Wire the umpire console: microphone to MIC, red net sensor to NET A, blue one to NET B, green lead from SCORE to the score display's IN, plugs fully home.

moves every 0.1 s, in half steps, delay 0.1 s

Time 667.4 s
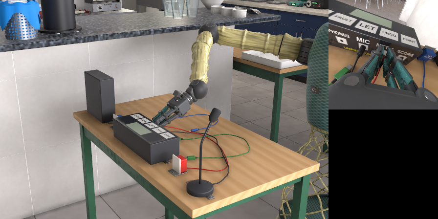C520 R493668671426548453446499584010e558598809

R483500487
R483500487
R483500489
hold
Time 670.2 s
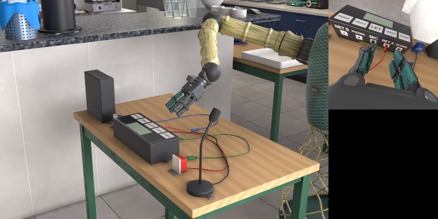C520 R515655679431559458447500585046e564582818

R595504527502502498500e511500527
R595502527498502504500
R593506525495504510500
R575524520493504514500
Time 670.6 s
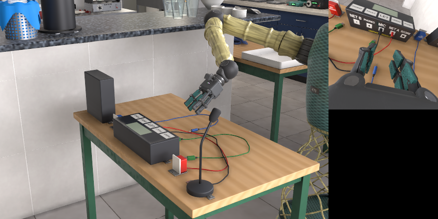C520 R535655685430558459449500586046e566584823

R551540513491502516500
R518544503491502514500
R492538496493502510500
R486524495
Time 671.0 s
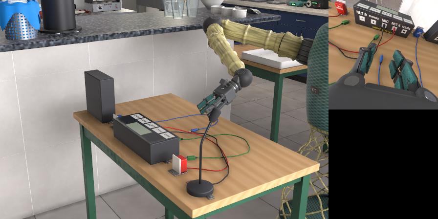C520 R544662687424548457451500587046e564593822

R496510498
R502500498
hold
R498504498500498500485
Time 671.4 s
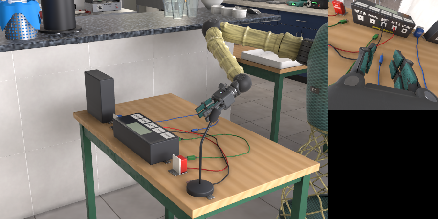C520 R542665687423547457451500587046e563594822

R486518495
R474532491500500500500
R471538486500502500500
R477538489
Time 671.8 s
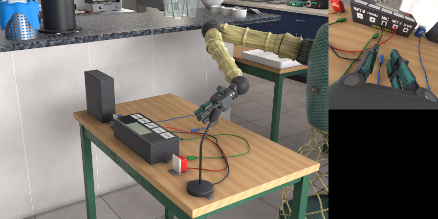C520 R539669685423547456451500587031e562597819

R484534493
R490528499
R494516500
hold
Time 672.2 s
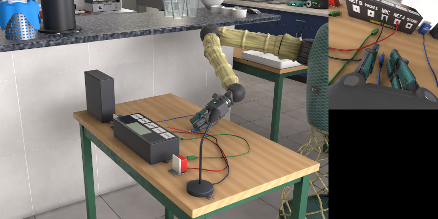C520 R535676684423547457451500587031e561601818

hold
R500502498500500500469
hold
hold
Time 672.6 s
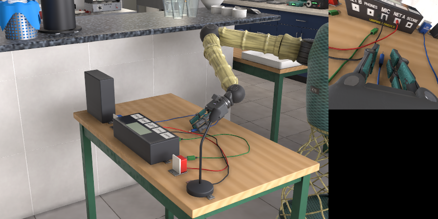C520 R535676684423547457451500587019e561601818

hold
R502500498
hold
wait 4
R500488498
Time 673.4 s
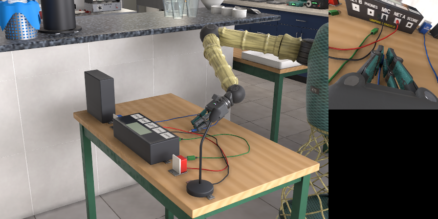C520 R535676684423547457451500587011e560601818

R498464492
R499438482502500498500
R500420468504500496500
R497428446507498490500
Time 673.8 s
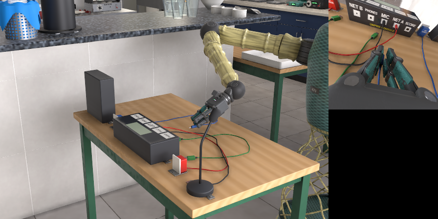C520 R535667681423548457451500587011e561592816

R495456420511498481500
R494478401511496481500
R494488395507496488500
R492492397500496500500
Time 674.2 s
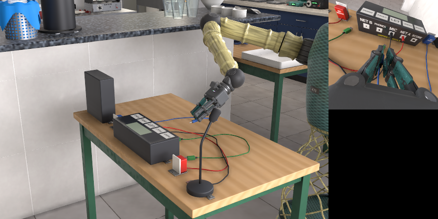C520 R534659663430559459449500586011e558582796

R492496397493496510500
R485510411489496515500
R476530433491496516500
R470544458493498514500
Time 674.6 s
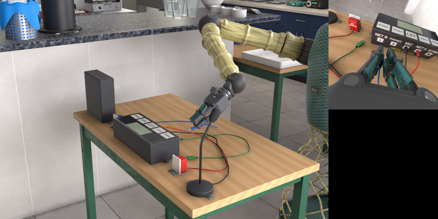C520 R531659643428553456447500585011e554587779

R473548476493500510500
R481536487
R490516497498500504500
hold
